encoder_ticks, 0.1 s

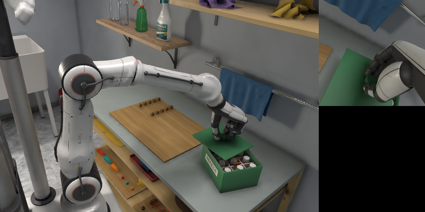R joints 5 0 109 -7 40 -13, 632 -25 156, 0 2 -100, 100 -7 0, 17, tips 21 46 176, 34 84 178, 9 85 177, -14 61 79, -31 59 72. Torso joints 343. Base. Camera -40 -658 787, 44 75 -50, 88 -48 4
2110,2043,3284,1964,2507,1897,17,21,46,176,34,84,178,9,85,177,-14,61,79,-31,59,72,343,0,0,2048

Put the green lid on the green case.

2124,2059,3266,1858,2516,2044,3,25,75,166,31,68,172,8,73,172,-14,61,79,-30,59,73,343,0,0,2048
